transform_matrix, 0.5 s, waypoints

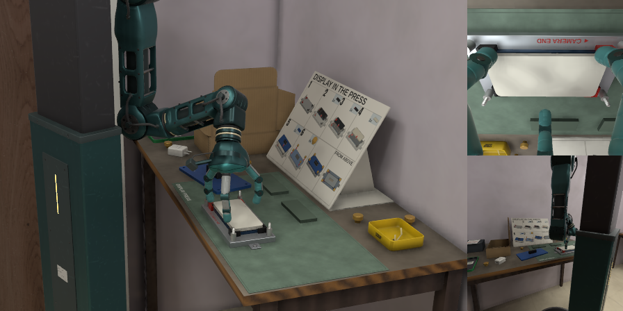R 138 -271 59, 9 -4 -99, 80 60 5, 116, tips 0 -69 152, 61 35 152, -51 30 153. Base. Camera -915 -1381 731, 65 68 -34, 73 -68 2
matrix: -0.591 0.801 0.090 0.138 0.801 0.596 -0.045 -0.271 -0.090 0.046 -0.995 0.059; gripper: 0.116; thumb: 0.000 -0.069 0.152; index: 0.061 0.035 0.152; middle: -0.051 0.030 0.153
base: 0.000 0.000 0.000

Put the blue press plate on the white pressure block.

matrix: -0.620 0.780 0.081 0.141 0.781 0.624 -0.035 -0.268 -0.078 0.041 -0.996 0.067; gripper: 0.103; thumb: 0.000 -0.056 0.152; index: 0.052 0.030 0.152; middle: -0.049 0.028 0.152
